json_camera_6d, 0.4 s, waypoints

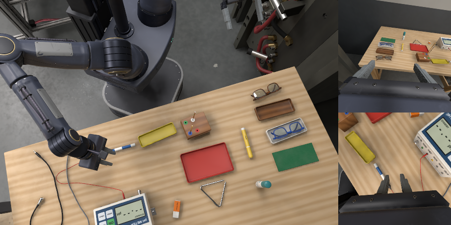R -216 167 925, 40 36 84, -23 93 -29, 30. L 271 -325 904, 27 94 23, -95 30 -11, 110. Camera 1022, 0 -27 -96
{"right": {"position": [-0.216, 0.167, 0.925], "rotation": [0.889, 0.077, -0.451, -0.228, 0.929, -0.291], "gripper": 0.030}, "left": {"position": [0.271, -0.325, 0.904], "rotation": [0.169, 0.184, -0.968, -0.947, 0.302, -0.108], "gripper": 0.110}}

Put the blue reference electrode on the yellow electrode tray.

{"right": {"position": [-0.225, 0.143, 0.931], "rotation": [0.921, -0.178, -0.348, 0.078, 0.956, -0.282], "gripper": 0.030}, "left": {"position": [0.271, -0.325, 0.904], "rotation": [0.169, 0.183, -0.968, -0.947, 0.303, -0.108], "gripper": 0.110}}
